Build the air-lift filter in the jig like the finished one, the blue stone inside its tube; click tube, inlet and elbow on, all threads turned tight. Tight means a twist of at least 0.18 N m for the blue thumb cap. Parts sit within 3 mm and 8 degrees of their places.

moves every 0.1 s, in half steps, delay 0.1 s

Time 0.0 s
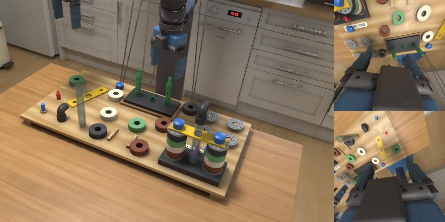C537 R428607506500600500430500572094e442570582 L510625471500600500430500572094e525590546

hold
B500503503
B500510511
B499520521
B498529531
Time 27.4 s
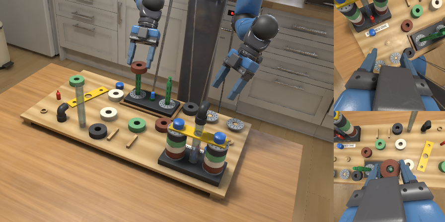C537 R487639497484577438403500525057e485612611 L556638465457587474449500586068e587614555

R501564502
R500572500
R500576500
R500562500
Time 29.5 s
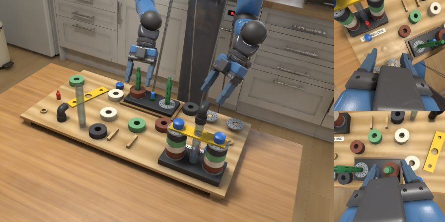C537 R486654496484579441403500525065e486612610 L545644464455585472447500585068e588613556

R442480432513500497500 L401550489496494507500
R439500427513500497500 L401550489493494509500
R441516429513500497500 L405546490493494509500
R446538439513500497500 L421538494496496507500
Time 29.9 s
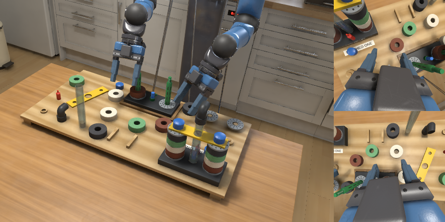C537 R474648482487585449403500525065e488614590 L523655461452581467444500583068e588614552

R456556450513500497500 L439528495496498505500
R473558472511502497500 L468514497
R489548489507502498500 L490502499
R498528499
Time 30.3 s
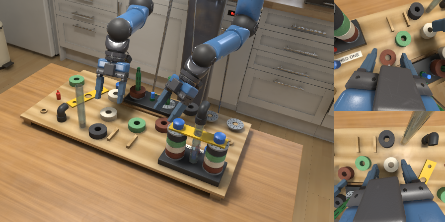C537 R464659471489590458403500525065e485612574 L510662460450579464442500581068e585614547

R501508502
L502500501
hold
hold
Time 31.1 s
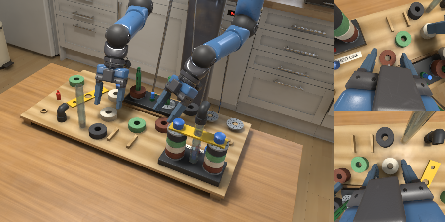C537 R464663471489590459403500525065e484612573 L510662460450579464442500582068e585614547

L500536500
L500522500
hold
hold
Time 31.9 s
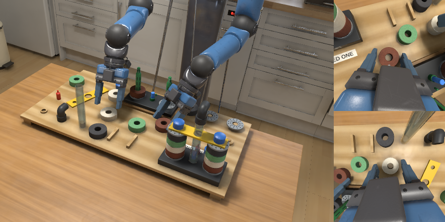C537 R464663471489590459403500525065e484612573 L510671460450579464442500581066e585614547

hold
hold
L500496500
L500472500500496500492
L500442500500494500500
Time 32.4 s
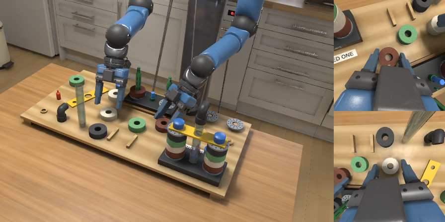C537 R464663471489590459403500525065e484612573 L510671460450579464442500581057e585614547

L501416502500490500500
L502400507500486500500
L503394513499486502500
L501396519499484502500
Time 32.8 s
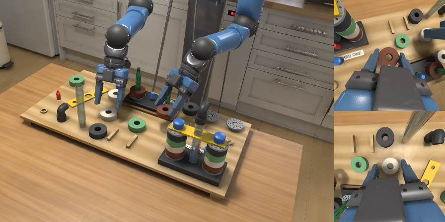C537 R464663471489590459403500525065e484612573 L511654461453579460436500577057e586614548

L503404532500480500500
L507416550500478500500
L509450571500478500500
L509484586500480500500
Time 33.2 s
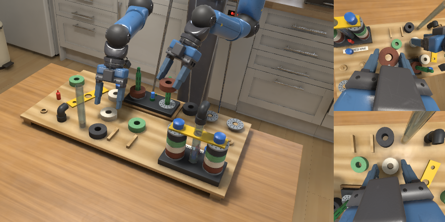C537 R464663470489590459403500525065e484612573 L512633468459578454425500567057e588614550

L508510577500484500500
L505522555502490501500
L503518528
hold
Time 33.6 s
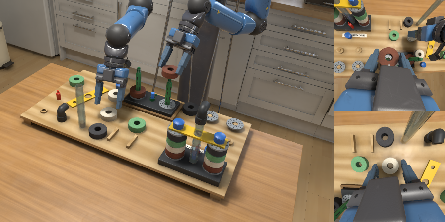C537 R464663471489590459403500525065e484612573 L513633484465578449418500557057e597613555

L500500500500500500500
hold
hold
hold
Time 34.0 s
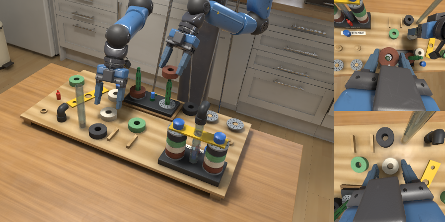C537 R464663470489590459403500525065e484612573 L513634485465579449418500557057e598613556

hold
L499518502
L501534504
L501540504
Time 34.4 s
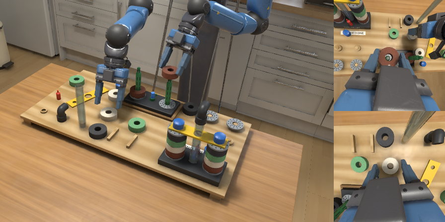C537 R464663471489590459403500525065e484612573 L513635485465579449418500557057e599613556

L501544502
L502554501
L500562500
L500572500
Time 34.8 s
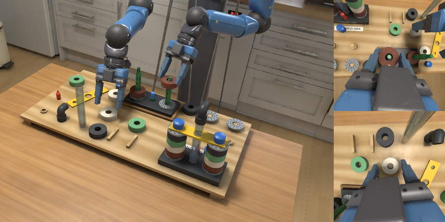C537 R464663471489590459403500525065e484612573 L514646486465579449418500557057e601612558

L499576502
L501562502
L502542501
L502522501
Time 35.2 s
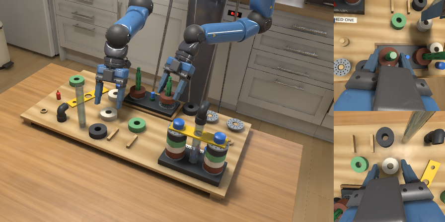C537 R464663471489590459403500525065e484612573 L513661486465579449417500556057e602612558

hold
hold
R500502500
R500520500
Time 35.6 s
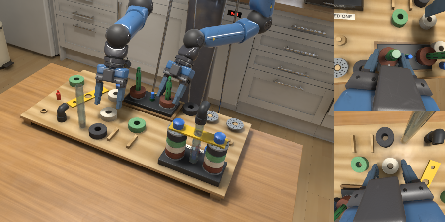C537 R464663471489590459403500525065e484612573 L514664486465579449418500557057e602612558

R502536501
R502540501
R500536500
R500522500
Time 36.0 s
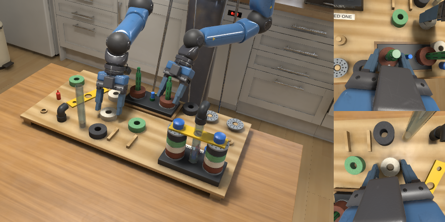C537 R464670471489591459403500525065e484612573 L514664486465579449418500557057e602612558

hold
hold
R500498500500500500485 L500500500500500500510
L500500500500500500508
R500500500
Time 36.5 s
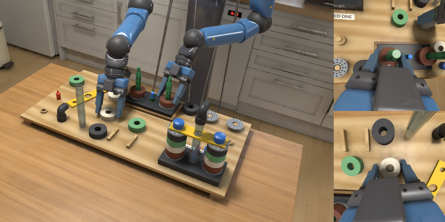C537 R464672470489590459403500525065e484612573 L514664486465579449418500557057e602612558

hold
hold
hold
R500494500502500501492 L500496500
R502470501500498500500 L501482502
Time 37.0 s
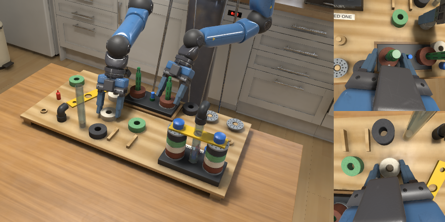C537 R464672470489590459403500525057e484612573 L514664486465579449418500557065e602612558

R506440502500496500500 L505468505500502500500
R521418508500494500500 L520464516502506499500
R537404510500492500500 L540460521503512497500
R556408516500492500500 L560452507503518497500
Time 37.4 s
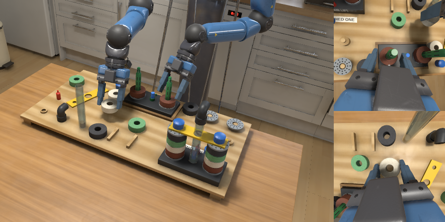C537 R465663471490591459403500523057e485612574 L515659487464579450418500558065e604611560

R571420520500492500500 L575446486505522495500
R583434523500494500500 L578448466505522495500
R591446525501494498500 L574452452504520495500
R596456527501492498500 L572456441504518495500
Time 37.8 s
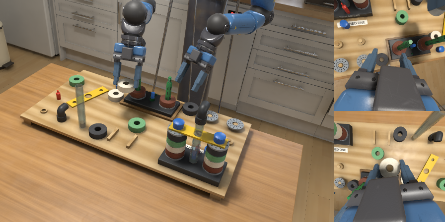C537 R481643475492590458402500517057e487612577 L531647485460582459429500570065e604609571

R598462527500492500500 L572458437504518495500
R602470529502492501500 L572464435504520493500
R600478530502492501500 L572474437504522493500
R579496522501494498500 L558494450504518495500
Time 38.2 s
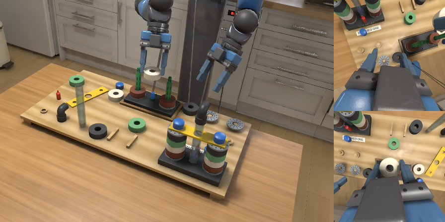C537 R502634482495591458401500512057e491613578 L547638472457584468440500580065e590612565

R552512515501496498500 L536510467504514495500
R525512507500496500500 L516510486
R507504504
R499500502
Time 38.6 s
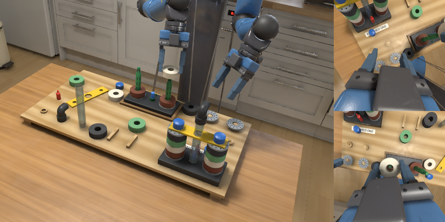C537 R515635485496591458400499508057e492613579 L556638464456586475449500586065e587614555

hold
R500502500
R500518500
R500536500
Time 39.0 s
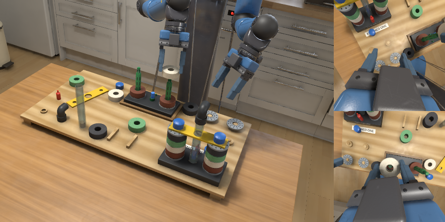C537 R515635486496591458400500508057e492613580 L555638465457586474449500586065e587614555

R500544500 L500500500
R499548502
R501562502
R502574501
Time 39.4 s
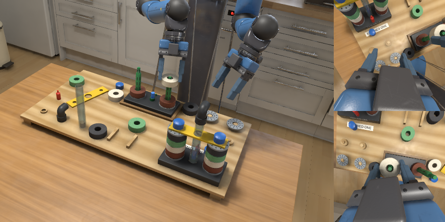C537 R515645486496591458400500508057e491613583 L556638465457586474449500586065e587614555

R500566500
R499548502
R499524502
R500506500
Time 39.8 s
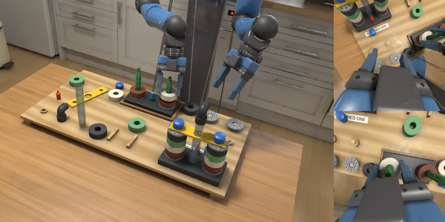C537 R515659486496591458400500508057e490613585 L556638465457586474449500586065e587614555

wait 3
R500500500500500500510
R500500500500500500508
hold
hold
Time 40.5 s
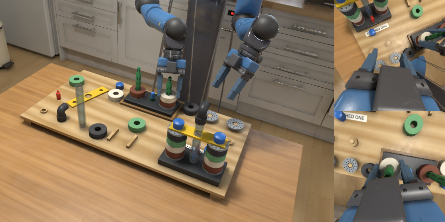C537 R515660485496591458400500508057e490613585 L556638465457586474449500586065e587614555

R500496500 L496502499
R501478502 L474510497501502498500
R500456506500498500500 L445518495
R497438520500488500500 L421526494501502498500
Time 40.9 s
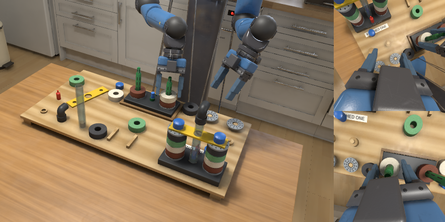C537 R515658486496591458400500508065e490613585 L553639464457587475449500586065e587614555

R489428532500480500500 L408532493501504498500
R472422540500474500500 L402534493503504497500
R455424541500468500500 L401534491503504497500
R433440533500468500500 L401534491501504498500
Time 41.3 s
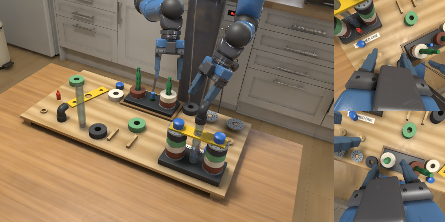C537 R512642492502590457400500494065e489614590 L534646463459588477451500587065e586614549

R416458524502468501500 L400534493501504498500
R404476515502470501500 L401534491502504499500
R400492509500472500500 L401534489502504499500
R401512505500472500500 L401536491501504496500
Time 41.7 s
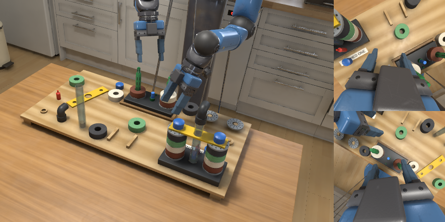C537 R495632498513591460405500470065e488614593 L512654461460589479454500589065e580613539

R405532505500470500500 L405534492
R420558505500468500500 L421528494501502498500
R438578506499466502500 L441520494502502499500
R459592505501468502500 L470508496
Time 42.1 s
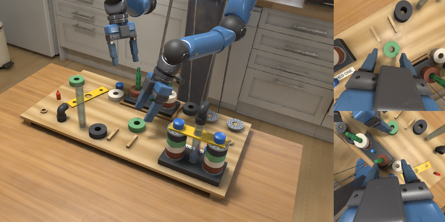C537 R474639499523590463414501449065e487614591 L492662459462590481456501590065e569610529

R476596504501472502500 L492500500
R491582504499478502500
R498560501499484502500
R499532502500492500500
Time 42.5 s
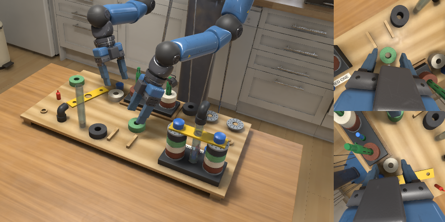C537 R468659500529591469427500431065e486614589 L488663459462591482457500590065e566609527

hold
hold
L500500500
hold
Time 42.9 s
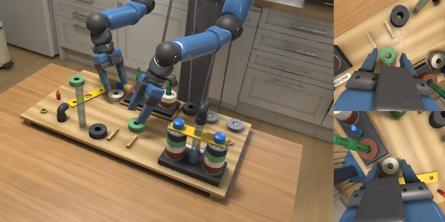C537 R468663500530591471430500429065e486614589 L488663459462591482457500590065e566609527

hold
L500520500
L500540500
L502544501
L502536501
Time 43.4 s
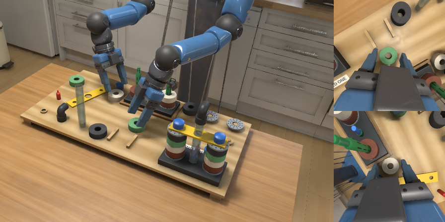C537 R468663500530591471430500429065e486614589 L488667459462591482457500590065e566609527

L500520500
hold
hold
L499500502500500500485
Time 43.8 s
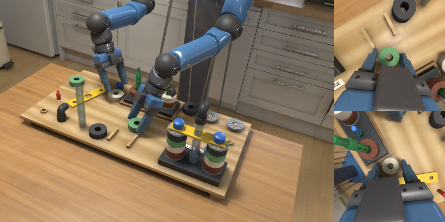C537 R468663500530591471430500429065e486614589 L488672459462591482457500590065e565609527

hold
hold
hold
L502494499
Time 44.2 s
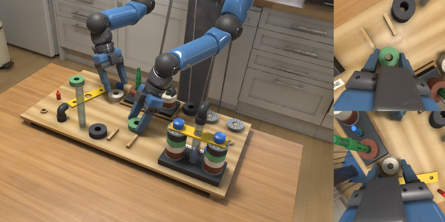C537 R468663500530591471430500429065e486614589 L488673459462591482457500590057e565609527

L504474495500498500500
L505450489500492500492
L509424482500486500500
L512406480498480499500
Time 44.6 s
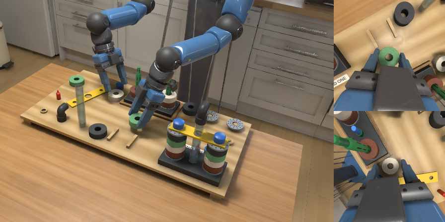C537 R468663500530591471430500429065e486614589 L489665457463591480453500588057e566609527

L514398494500476500500
L516402511500474500500
L515418542500476500500
L519438572500476500500
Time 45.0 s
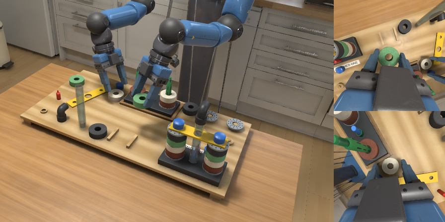C537 R468663500530591471430500429065e486614589 L492643457467590473438500578057e566609528

L530458585500476500500
L546472588500478500500
L563486578500480500500
L575496567502480501500
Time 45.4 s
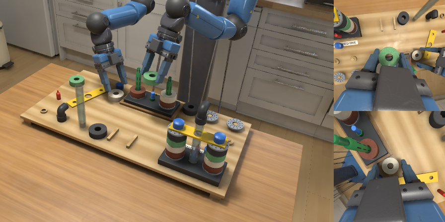C537 R468663500530591471430500429065e486614589 L500634475472590467425500566057e573612538

L568504552502482499500
L552506537501488498500
L528506520501494498500
hold
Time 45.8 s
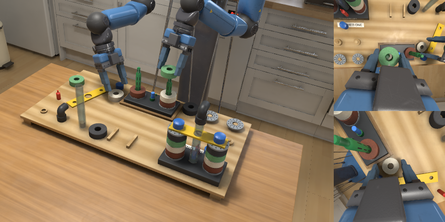C537 R468663500530591471430500429065e486614589 L513635486476591465418500557057e586614548

L500502500500500500500
hold
hold
L501516502
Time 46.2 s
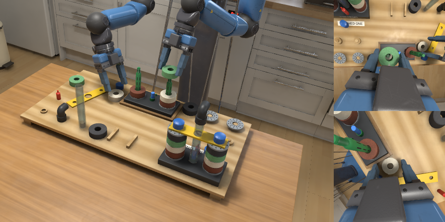C537 R468663500530591471430500429065e486614589 L513635486476591465418500557057e587614549

L501532502
L501538502
L500540500
L500548500
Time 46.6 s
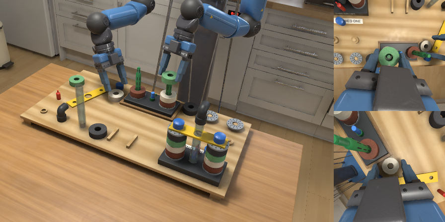C537 R468663500530591471430500429065e486614589 L514642486476591465418500557057e589614551

L500552500
L500546500
L499536502
L501520502
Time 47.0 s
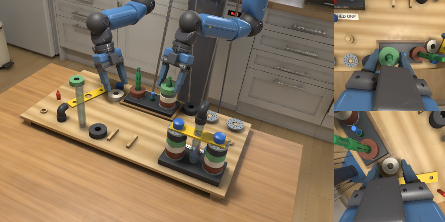C537 R468663500530591471430500429065e486614589 L514653486476591465418500557057e592614552

hold
hold
hold
R500518500
R500538500
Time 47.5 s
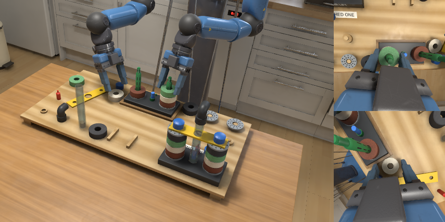C537 R468663500530591471430500429065e486614589 L514654486476591465418500557057e592613553

R500542500
R500536500
R501520502
hold
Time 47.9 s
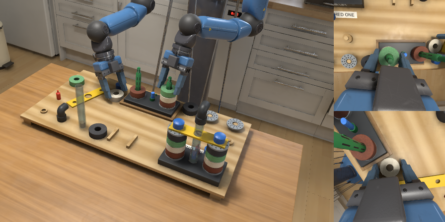C537 R468671500531591471430501429065e486614588 L514654486476591465418500557057e592613553

hold
R500500500499500502485 L500500500500500500510
L500500500500500500508
hold
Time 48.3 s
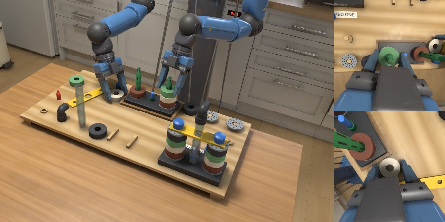C537 R468672500530591470430500429065e486614589 L514654486476591465418500557057e592613553

hold
hold
hold
R500494500 L500496500
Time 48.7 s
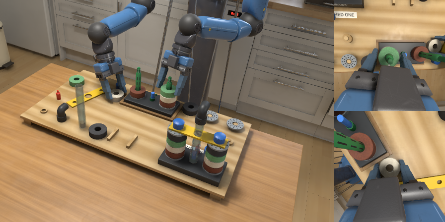C537 R468672500530591470430500429056e486614589 L514654486476590465418500557065e592613553

R500470500500508500493 L500480500
R501442498500516500504 L503464503500502500500
R502418499500524500500 L511460513498510501500
R504402499501532498500 L521466522495518503500
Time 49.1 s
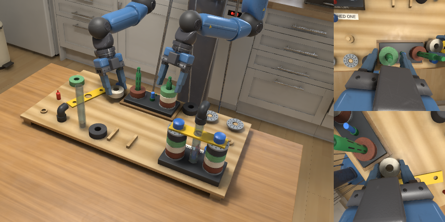C537 R468666500528591468426499433056e487614590 L514650486476590465418500557065e592614552

R511398497501536498500 L531478521494524507500
R521402498500536500500 L539494515493530509500
R534412497500536500500 L545514504492532508500
R547426495500536500500 L545532494492532508500
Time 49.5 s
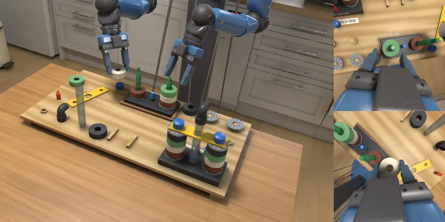C537 R471644499519591462411500455056e488614592 L520646490466588467430499571065e600612560

R564448493500536500500 L545548488493532509500
R572472495501534498500 L544558483493532509500
R553500496499528498500 L538554482494526507500
R528520497498520499500 L529542485496518505500
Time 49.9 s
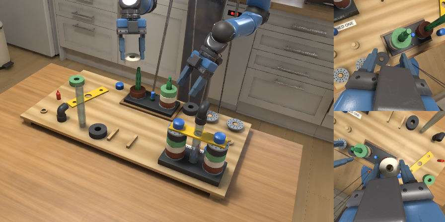C537 R484632498508591459402499481056e488614594 L530655488452583472449499586065e601609572

R511518499500512500500 L515522492498510501500
hold
hold
hold
